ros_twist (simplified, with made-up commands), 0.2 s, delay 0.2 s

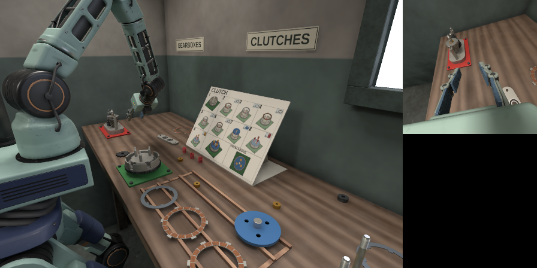R 373 396 123, -6 79 -61, 100 7 0, 54. Base. Camera 64 -641 417, 52 78 -35, 83 -56 0

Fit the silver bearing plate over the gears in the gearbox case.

twist: {linear: {x: 0.135, y: -0.190, z: -0.056}, angular: {x: -0.11, y: 0.00, z: 0.12}}
gripper: {position: 0.054}
cmd_vel: {linear: {x: 0.000, y: 0.000}, angular: {z: 0.00}}
